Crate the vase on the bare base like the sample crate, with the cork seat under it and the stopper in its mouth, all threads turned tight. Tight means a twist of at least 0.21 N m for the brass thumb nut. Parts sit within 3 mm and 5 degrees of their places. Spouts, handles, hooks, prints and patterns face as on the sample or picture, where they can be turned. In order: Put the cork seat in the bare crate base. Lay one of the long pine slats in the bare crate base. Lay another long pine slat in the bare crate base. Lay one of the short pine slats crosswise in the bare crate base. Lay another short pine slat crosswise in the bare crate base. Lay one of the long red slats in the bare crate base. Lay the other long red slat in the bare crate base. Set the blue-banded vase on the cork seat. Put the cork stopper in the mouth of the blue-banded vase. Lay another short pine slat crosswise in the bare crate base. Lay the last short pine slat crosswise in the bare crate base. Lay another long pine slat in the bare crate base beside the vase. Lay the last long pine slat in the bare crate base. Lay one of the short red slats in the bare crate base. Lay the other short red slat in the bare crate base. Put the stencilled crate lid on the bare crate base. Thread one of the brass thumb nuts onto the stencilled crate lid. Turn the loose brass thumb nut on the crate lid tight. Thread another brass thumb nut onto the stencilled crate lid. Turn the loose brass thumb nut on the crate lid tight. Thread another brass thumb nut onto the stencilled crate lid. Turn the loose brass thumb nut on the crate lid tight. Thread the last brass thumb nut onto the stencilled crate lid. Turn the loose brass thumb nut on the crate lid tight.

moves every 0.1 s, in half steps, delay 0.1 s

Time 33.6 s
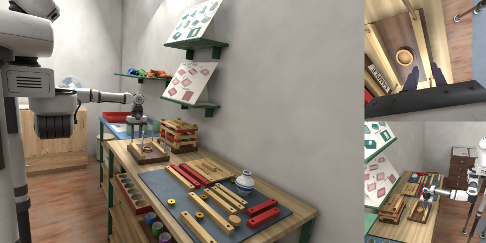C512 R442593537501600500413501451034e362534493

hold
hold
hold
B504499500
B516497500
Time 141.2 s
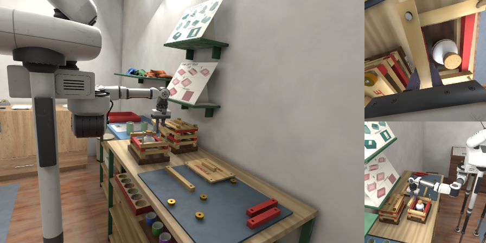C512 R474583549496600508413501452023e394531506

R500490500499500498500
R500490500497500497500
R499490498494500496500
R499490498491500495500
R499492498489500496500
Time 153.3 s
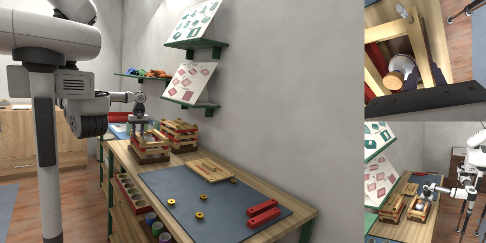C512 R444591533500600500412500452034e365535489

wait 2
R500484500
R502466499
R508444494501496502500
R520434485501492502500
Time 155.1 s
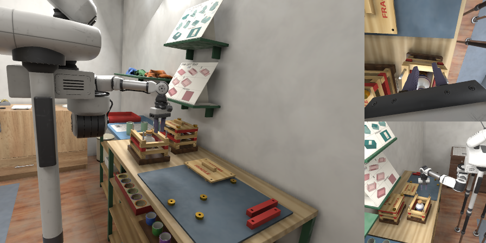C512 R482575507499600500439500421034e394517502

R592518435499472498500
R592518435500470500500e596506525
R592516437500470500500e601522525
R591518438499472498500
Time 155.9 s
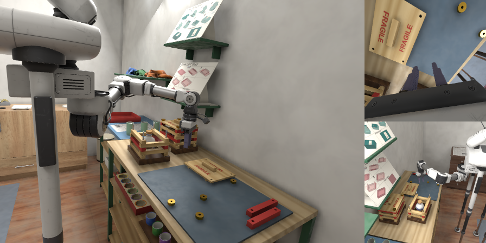C512 R518582481500600499473499404034e431517507

R590518436501470497500
R590516436499470498500
R591518438499472498500
R592518437500472500500
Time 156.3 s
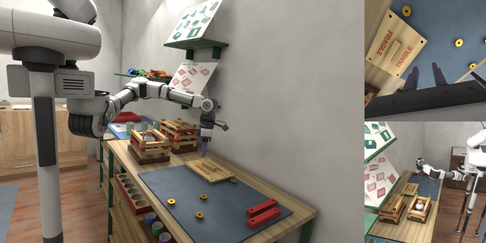C512 R537585468500600500494500400034e453518502

R592518435500472500500
R592518435499472498500
R590518436501472497500
R590518436502472499500
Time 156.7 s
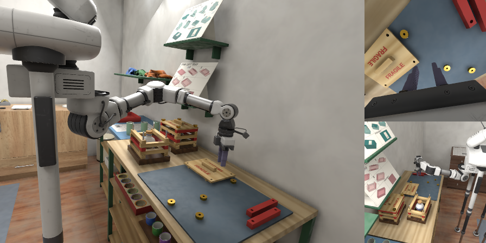C512 R556589455500600499514499401034e474521492

R592518435502472499500
R592518437499472498500
R592518437499472498500
R591520438501472497500
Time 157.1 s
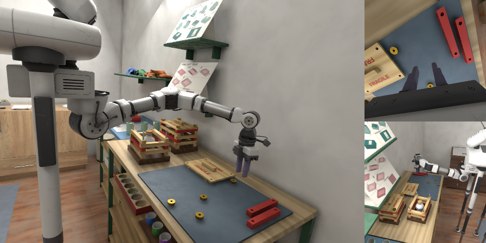C512 R575593441500600500534499406034e492525477

R587526440502472499500
R578536448502476499500
R553538466499484498500
R527534486499492498500
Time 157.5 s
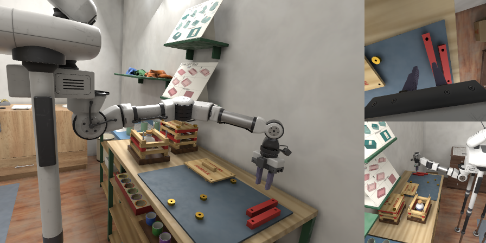C512 R593598428500600500552500414034e506533456

R509520500
hold
R500502500
hold
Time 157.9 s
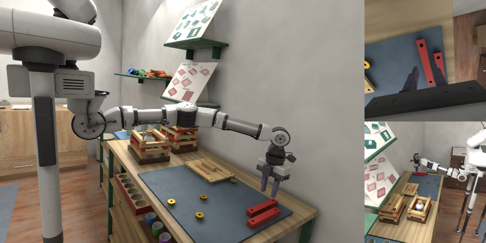C512 R596603426501600499555499416034e509537451

R500502500
R500510500
R500522500
R500538500
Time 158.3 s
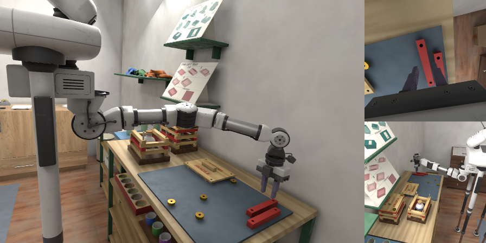C512 R596604426501600499555499416034e509538451

R500548500502500499500
R500548500
R500542500
R501532502
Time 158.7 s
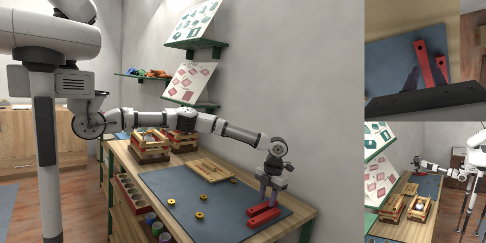C512 R596613426501600500555500416034e509542451

R500524500500500500480
R500514500
hold
R500502500
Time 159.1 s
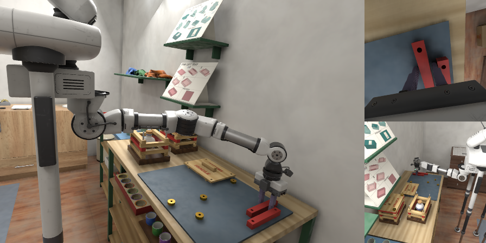C512 R596618427501600500555500416034e509545450

hold
hold
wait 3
R500484500
R498466501
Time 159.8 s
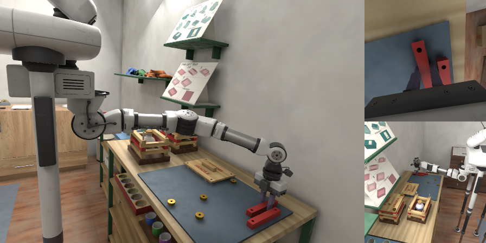C512 R596618427501600500555500416023e509545450

R491444509
R478436519
R453444538
R428460556
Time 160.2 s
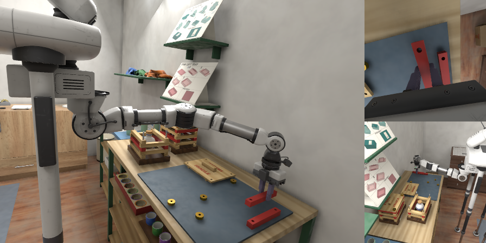C512 R593607429502600500555500416023e507539455

R415470566498502501500
R412470567
R413470569
R411470570501502502500
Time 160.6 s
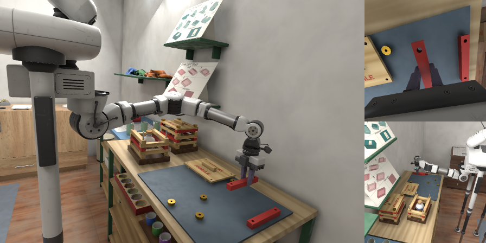C512 R574599444502600500554499416023e490527480

R410470568
R412470567499502503500
R413470569
R413470569498502501500
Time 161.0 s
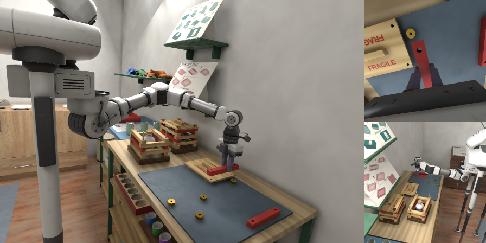C512 R555593459501600500553500415023e472520493

R413470569500502500500
R414470569e402496546
R414470569501502502500e401510544
R413472569e400506536
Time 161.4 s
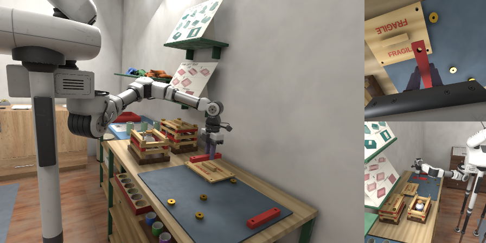C512 R537587473501600501552500414023e451518503

R413470569
R414470569500502500500
R414470569
R413470569498502501500
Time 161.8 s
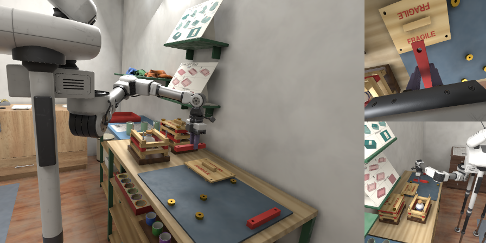C512 R521582485502600501551500414023e435516506

R413470569499502503500
R413472569501502502500
R414472567
R414472567500502500500
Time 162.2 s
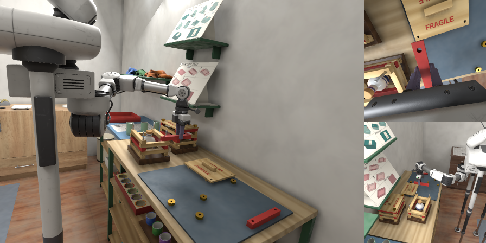C512 R503576500501600501549500413023e414514506

R414470569
R414472569
R417482565501502502500
R426494559
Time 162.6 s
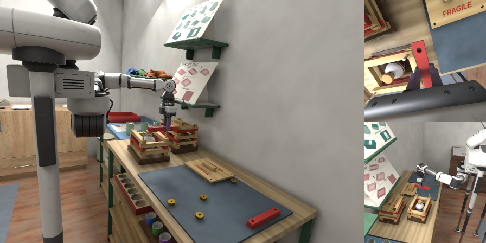C512 R485570514501600501549500413023e396514502

R450510540
R474520520
R492518508
hold
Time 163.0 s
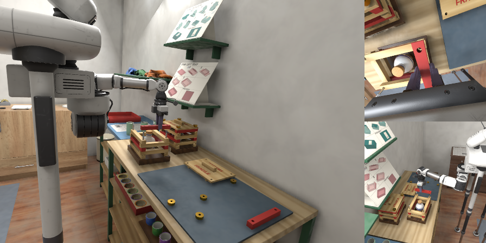C512 R476572521501600501548501412023e387517499

hold
hold
R499504498
R499508498
R500512500
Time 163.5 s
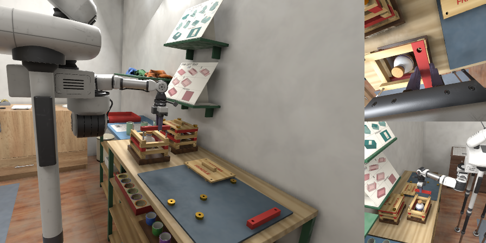C512 R476573521501600501548501412023e387517499

R500512500
R500510500
hold
R500500500499500498500
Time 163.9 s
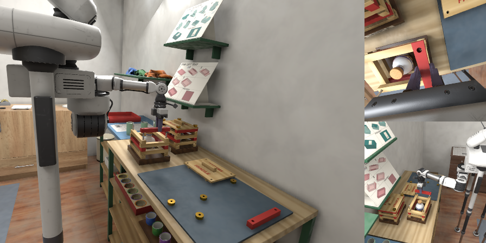C512 R476575521500600501548501412023e387518499

hold
hold
R500504500
R500510500
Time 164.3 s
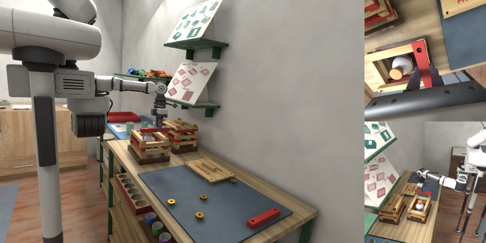C512 R476575521501600501548500412023e387519499

R500518500
R500524500
R500536500
R501542502
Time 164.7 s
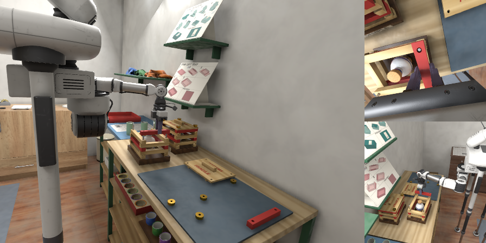C512 R476579521501600501548500412023e386520500

R501534502
R500520500501502502511
hold
R500502500500500500500
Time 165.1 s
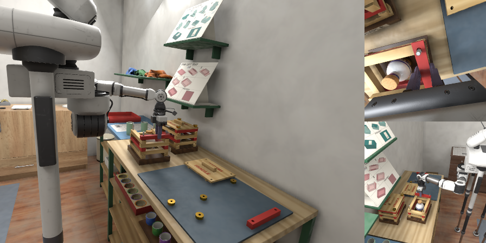C512 R476586522500600501547501412023e387523501

R500500500
hold
hold
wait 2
R500484500
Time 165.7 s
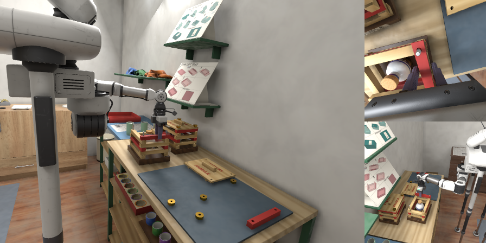C512 R476586522501600501548500412034e387523501

R502466499
R508450492
R518450481
R543472459
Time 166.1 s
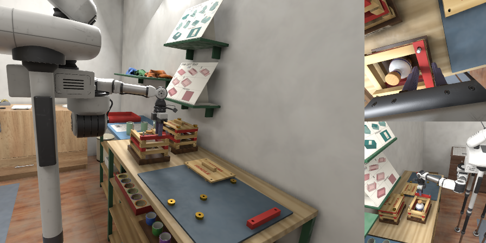C512 R477578520501600501548500412034e388519500

R565498439500498500500
R579512426
R583516422500498500500
R583518420e584502522
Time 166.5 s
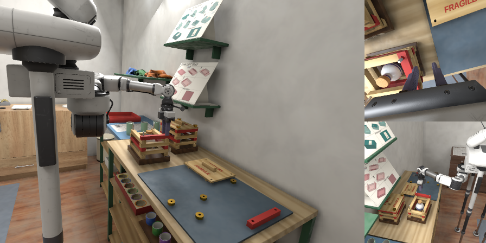C512 R488577510501600501548500412034e397517503

R583518420500498500500
R585516421
R585514421
R583516420499498498500
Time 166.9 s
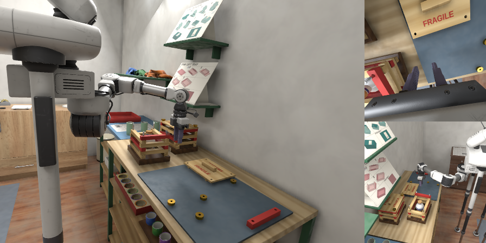C512 R506581493501600501549501413034e416516507

R583516420
R585516421500498500500
R585516421500498500500
R584516419
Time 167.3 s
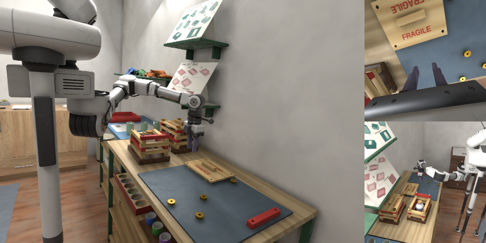C512 R523584476501600501551500414034e438516506

R583516420499498498500
R584516419
R585516421500498500500
R585518421500498500500
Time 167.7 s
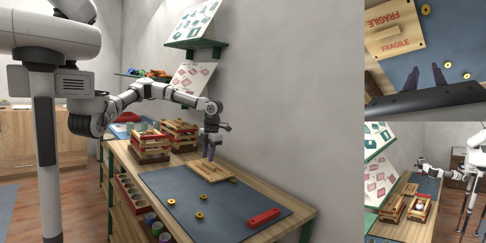C512 R543588457501600501552500414034e465519497

R583518422
R583516420499498498500
R584516419
R585518421
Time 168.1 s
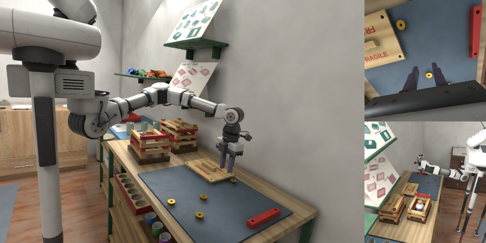C512 R558591443500600500553500415034e480522488

R585518421500498500500
R583516422
R583518420
R582524424499498498500
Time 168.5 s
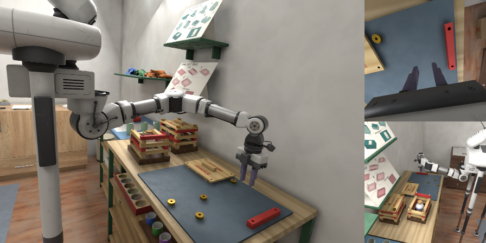C512 R576594426500600500554500416034e497527470

R575532432
R550538454
R527536477501500497500
R509522496
